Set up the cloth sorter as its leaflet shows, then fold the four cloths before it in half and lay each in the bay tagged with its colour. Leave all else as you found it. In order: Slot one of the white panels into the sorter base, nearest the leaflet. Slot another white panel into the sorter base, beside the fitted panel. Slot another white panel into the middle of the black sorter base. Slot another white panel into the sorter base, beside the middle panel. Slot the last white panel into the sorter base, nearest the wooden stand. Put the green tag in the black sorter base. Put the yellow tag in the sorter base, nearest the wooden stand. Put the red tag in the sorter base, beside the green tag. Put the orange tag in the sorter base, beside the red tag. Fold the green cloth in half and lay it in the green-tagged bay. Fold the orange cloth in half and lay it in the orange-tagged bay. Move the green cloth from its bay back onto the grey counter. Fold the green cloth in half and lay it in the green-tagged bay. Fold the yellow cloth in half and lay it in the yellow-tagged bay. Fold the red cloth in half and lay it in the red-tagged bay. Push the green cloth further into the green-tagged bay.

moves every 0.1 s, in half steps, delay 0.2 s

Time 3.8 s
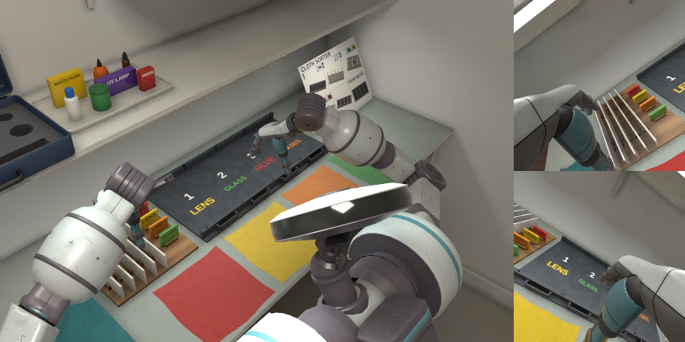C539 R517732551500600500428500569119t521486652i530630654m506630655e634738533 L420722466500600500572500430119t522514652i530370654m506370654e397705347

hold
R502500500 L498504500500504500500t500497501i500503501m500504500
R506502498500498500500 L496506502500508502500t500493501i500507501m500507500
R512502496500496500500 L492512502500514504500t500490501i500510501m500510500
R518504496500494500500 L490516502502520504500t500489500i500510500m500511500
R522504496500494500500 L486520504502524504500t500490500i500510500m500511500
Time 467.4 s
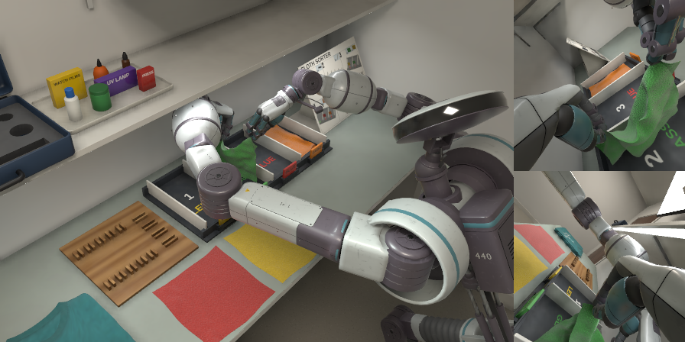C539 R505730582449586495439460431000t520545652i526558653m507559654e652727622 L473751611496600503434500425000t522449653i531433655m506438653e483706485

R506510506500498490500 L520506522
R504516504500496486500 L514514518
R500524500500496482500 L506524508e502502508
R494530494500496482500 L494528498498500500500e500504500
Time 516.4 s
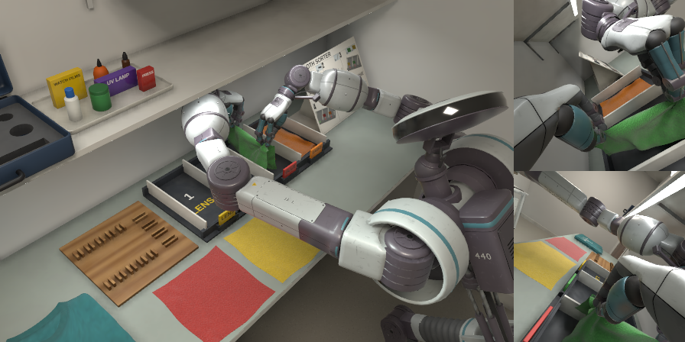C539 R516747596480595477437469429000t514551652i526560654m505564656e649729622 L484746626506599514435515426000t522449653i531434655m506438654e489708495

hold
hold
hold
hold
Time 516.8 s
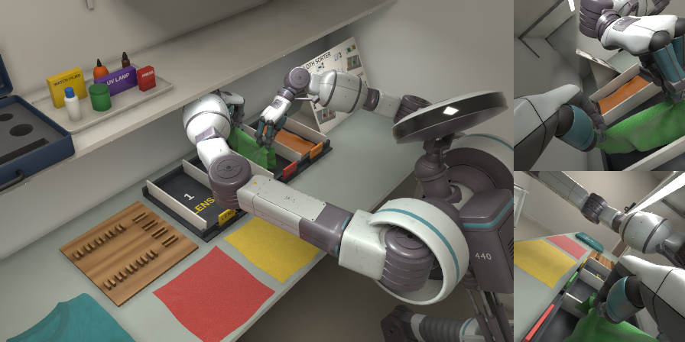C539 R516748596481596478437471428000t514551652i526560654m505564656e649729622 L484748626504599512434512426000t522449653i531434655m506438654e489707496

hold
hold
R496502498 L498502498498500502500
R494504494 L494504494
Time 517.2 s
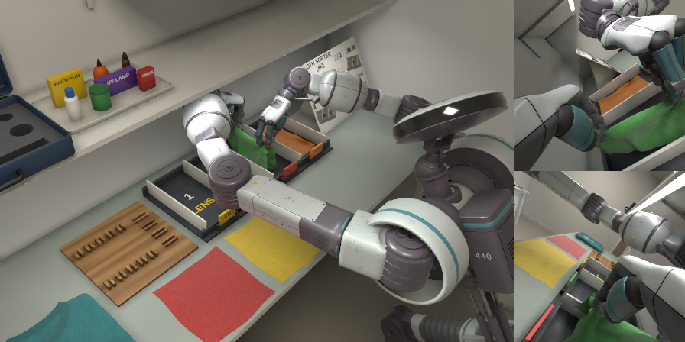C539 R516748596481596478437471428000t514551652i526560654m505564656e649729622 L484748626505599512434512426000t522449653i531434655m506438654e489707496

R490506490 L492506490498500502500
R488506486 L488508488496500504500
R484508482 L486508486494500506500
R484510482e488498500 L484510484494500506500
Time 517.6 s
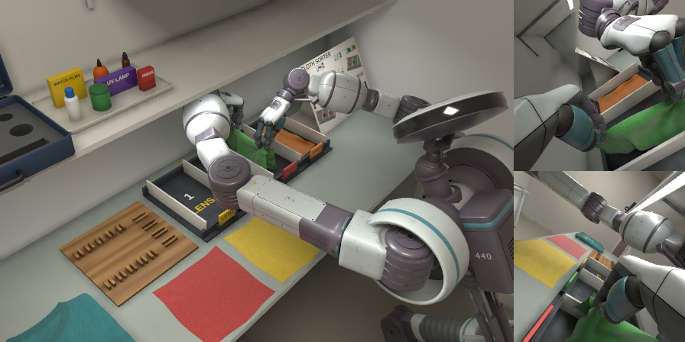C539 R515749595481596478437471428000t514551652i526560654m505564656e648730622 L483748625503599511434510425000t522449653i531434655m506438654e489707495

R482512480 L482512482494500506500
R482512480 L482512480494500506500
R480512480 L482510480494500506500
R482512482 L482512480492500506500
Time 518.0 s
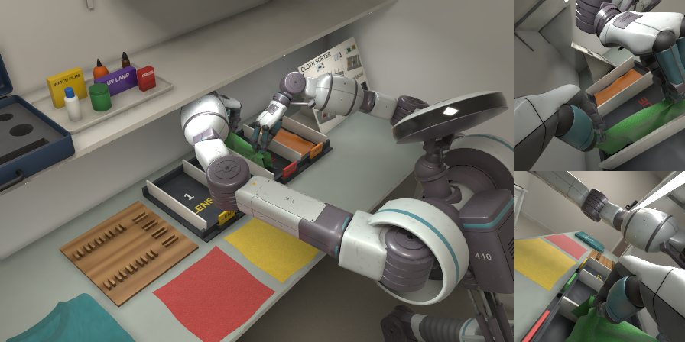C539 R512751591481596478437471428000t514551652i526560654m505564656e645730621 L480751621499600507434505425000t522449653i531434655m506438654e488707494

R482512480 L484512482492500506500
R482512480 L484512484494500506500e496490494
R482512480 L484512482494500506500
R482512480 L482510482494500506500
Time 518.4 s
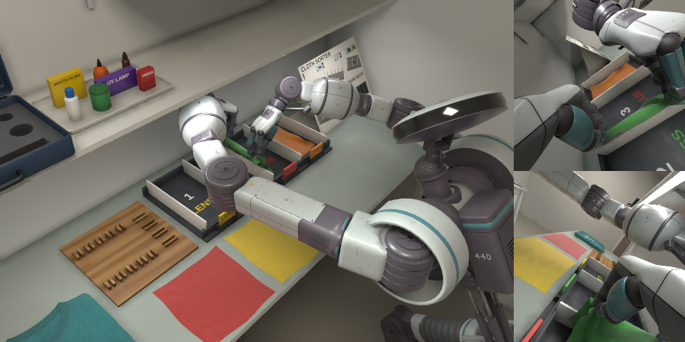C539 R508753587481596478437471428000t514551652i526560654m505564656e641732620 L476753617495600502434498425000t522449653i531434655m506438654e487706492

R482512480 L482512482494500506500
R482512480 L482512482494500506500
R482512482 L484514482492500506500
R482514482500500502500e488502498 L484514482492500506500
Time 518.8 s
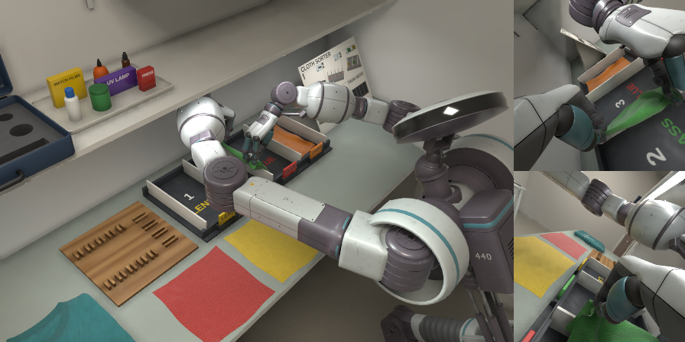C539 R504756582481596478437471428000t514551652i526560654m505564656e638733619 L472755613491600497434492425000t522449653i531434655m506438654e486705490

R482514482 L484514484494500506500
R484516482 L484516482494500506500
R484516482498500502500 L484516482494500506500
R484518484 L486518484494500506500e498494496
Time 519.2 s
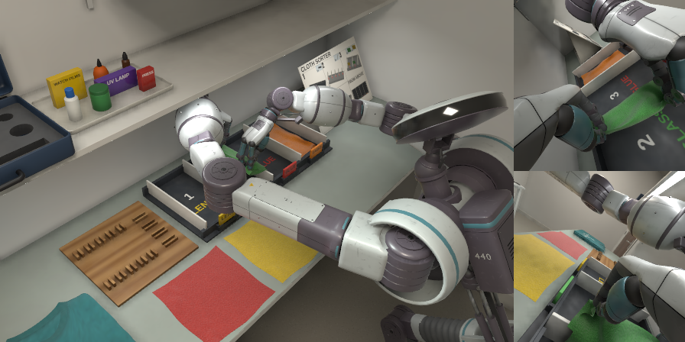C539 R500759578480595478437470428000t514551652i526560654m505564656e635734618 L469758609487599492435486426000t522449653i531434655m506438654e485705489

R484518484 L486518486494500506500
R484518482 L486516486494500506500
R484518482498500500500 L484520482494500506500
R484516484498502502500 L484518484494500504500
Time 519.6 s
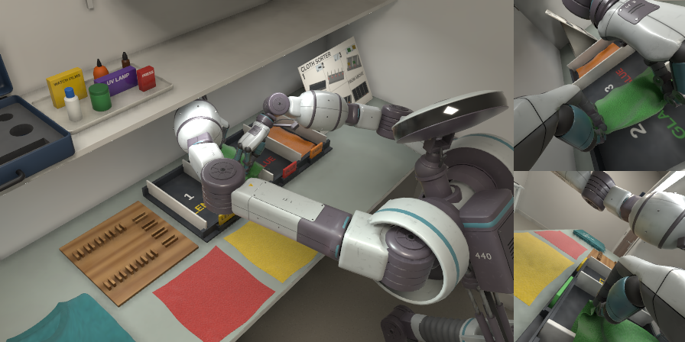C539 R497762575479595477437469429000t514551652i526560654m505564656e632736617 L465762605483598488435480426000t522449653i531434655m506438654e484704488

R484518484 L486518484494500504500
R486518484498500502500 L486518486494500506500
R484518484 L486518484494500506500
R484518484 L484518484496500504500
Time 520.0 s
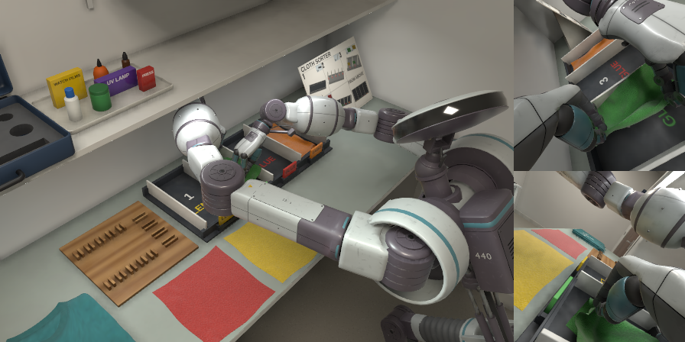C539 R494766571479595476437468429000t514551652i526560654m505564656e629739615 L462766601480597484436474428000t522449653i531434655m506438654e484705487

R484518482500500502500 L484518484496500504500
R486518484498500502500 L486520484
R488516486 L490518488498500502500
R490514488e492502498 L490514490498500502500
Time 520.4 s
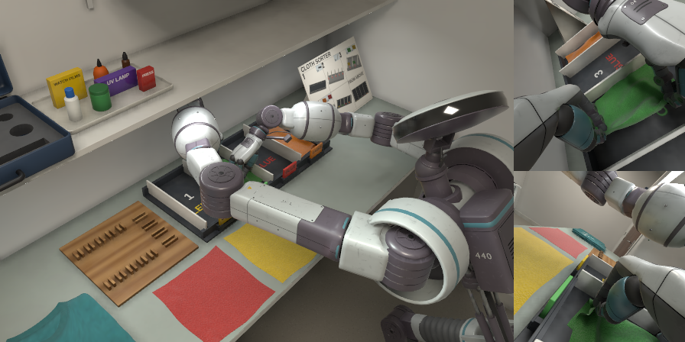C539 R490770567478594475437467429000t514551652i526560654m505564656e627742613 L459770597476595480437470429000t522449653i531434655m506438654e483706486

R492510492 L492510492e496496498
R494508496 L494508494
hold
R498502498
